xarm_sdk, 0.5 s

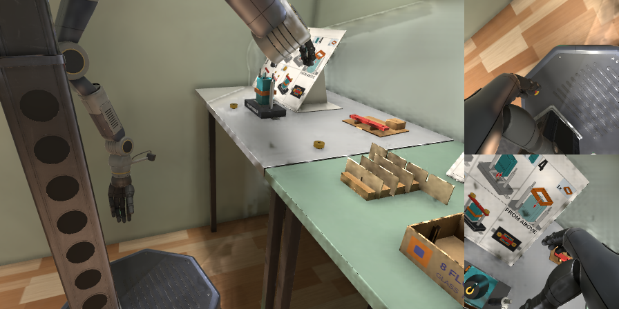R 568 -1 973, 1 -2 -100, 97 -23 1, 96, tips 15 -12 123, 21 105 124, 4 106 125, -13 106 122, -28 102 103. L 42 153 495, -16 -71 -69, 2 -70 72, 96, tips 15 12 123, 21 -106 124, 4 -106 125, -13 -107 122, -28 -104 102. Base. Camera -111 -699 1109, 50 75 -43, 84 -55 1
right.set_servo_cartesian([568.1, -1.3, 973.1, 179.5, 0.9, 76.6])
right.set_gripper_position(850)
right.move_thumb(15.3, -12.3, 122.8)
right.move_index(21.2, 105.4, 124.2)
right.move_middle(3.7, 106.1, 125.3)
right.move_ring(-12.5, 106.1, 122.0)
right.move_little(-27.7, 102.5, 103.3)
left.set_servo_cartesian([42.5, 153.1, 494.8, 133.7, 7.1, -5.8])
left.set_gripper_position(850)
left.move_thumb(15.0, 12.0, 123.1)
left.move_index(21.1, -105.7, 124.2)
left.move_middle(4.0, -106.2, 125.3)
left.move_ring(-12.6, -106.9, 121.5)
left.move_little(-28.2, -104.4, 102.2)
base.move(0.0, 0.0, 0.0)

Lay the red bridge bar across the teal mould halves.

right.set_servo_cartesian([618.8, -115.7, 951.4, 179.8, 0.9, 78.4])
right.move_thumb(15.4, -12.6, 122.6)
right.move_index(21.1, 105.9, 124.6)
right.move_middle(3.7, 106.3, 125.3)
right.move_ring(-12.8, 106.5, 122.1)
right.move_little(-27.8, 104.6, 102.2)
left.set_servo_cartesian([42.2, 152.9, 494.9, 133.8, 7.1, -5.8])
